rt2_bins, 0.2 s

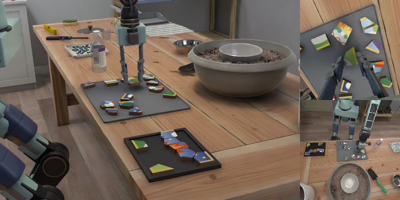R 444 230 46, 1 0 -100, 99 15 1, 38. Base. Camera 358 -1178 510, 9 93 -37, 99 -11 -3

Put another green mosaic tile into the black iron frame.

0 128 114 135 128 128 149 200 128 128 128
